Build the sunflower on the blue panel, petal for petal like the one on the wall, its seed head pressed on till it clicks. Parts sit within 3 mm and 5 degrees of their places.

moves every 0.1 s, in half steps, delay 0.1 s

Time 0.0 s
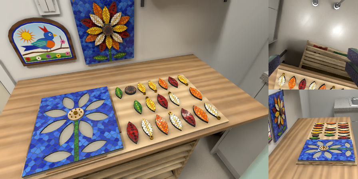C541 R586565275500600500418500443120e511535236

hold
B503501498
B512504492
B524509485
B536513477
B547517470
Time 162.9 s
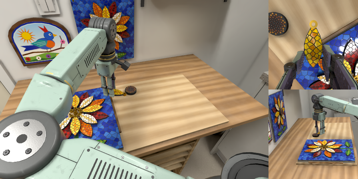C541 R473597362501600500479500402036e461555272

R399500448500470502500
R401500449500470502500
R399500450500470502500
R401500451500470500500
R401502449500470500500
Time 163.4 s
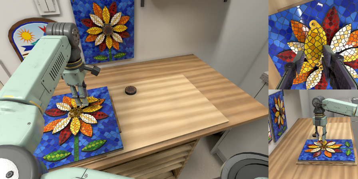C541 R447597348500600500506500400036e459556260

R405502451500472500500
R414510456500474502500
R433518466500480502500
R458524479500486502500
R479522490
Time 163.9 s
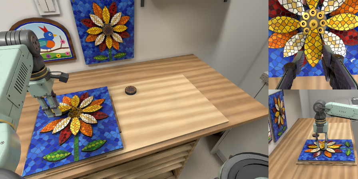C541 R426600337500600500528500404036e459558255

R492514497
R498506500
hold
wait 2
R500502500
R500508500
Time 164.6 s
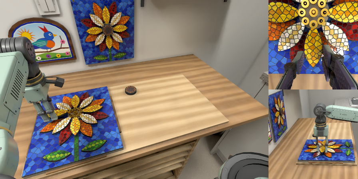C541 R424603336500600500530500405036e458559254

R500512500
R500512500
R500510500
R500508500
R500508500
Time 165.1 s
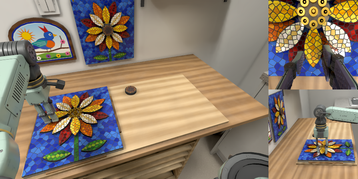C541 R424606336500600500530500405036e458560254

R500506500
R500506500
hold
R500502500
hold
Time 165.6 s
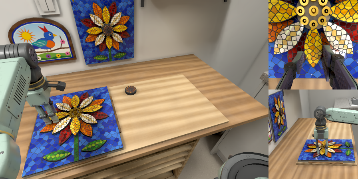C541 R424607336500600500530500405036e458561254

hold
R500500500500500500510
R500500500500500500503
R500496500
R500488500
R500478500
